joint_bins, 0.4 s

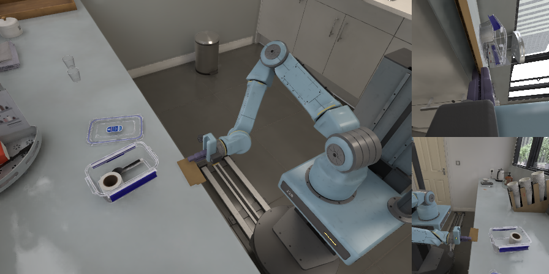R joints 99 75 50 134 -41 -60 -112, 441 -284 1, 100 -2 0, 0 0 100, 1. Torso joints 521. Camera 682 217 714, -35 -59 -73, -87 49 2

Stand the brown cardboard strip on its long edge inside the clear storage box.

123 89 135 137 158 153 130 1 128
